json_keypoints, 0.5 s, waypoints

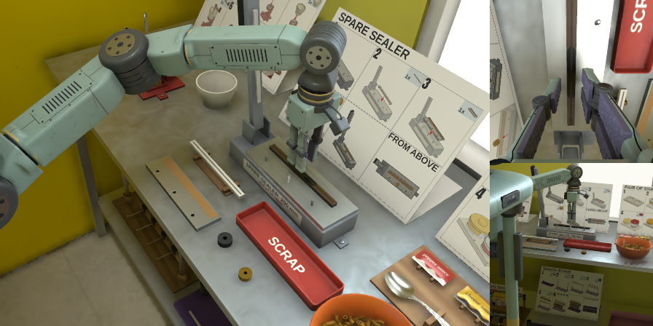R 802 -184 898, 0 0 -100, -100 -4 0, 26. Camera 275 -727 1574, 42 59 -69, 84 -54 5
{"arm": {"points": [801.5, -183.8, 1017.9, 824.9, -183.3, 898.0, 778.6, -185.2, 897.9]}}

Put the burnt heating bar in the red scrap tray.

{"arm": {"points": [802.1, -182.6, 981.1, 825.5, -182.1, 861.2, 779.2, -184.0, 861.1]}}
